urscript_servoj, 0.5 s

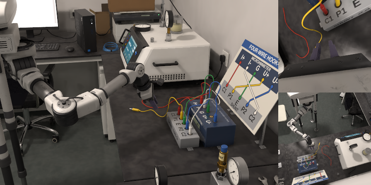R joints 67 75 -79 104 -111 77 52, 820 -115 95, 45 13 -88, -25 -93 -26, 27. Torso joints 620. Camera 418 -1430 804, 22 88 -42, 97 -24 -1
servoj([1.1744, 1.3121, -1.3854, 1.8111, -1.9368, 1.3395, 0.9077])
rq_move(192)
set_torso([0.620])

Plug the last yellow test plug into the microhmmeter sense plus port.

servoj([0.9417, 1.3708, -1.3491, 1.5283, -1.5922, 1.6351, 1.0694])
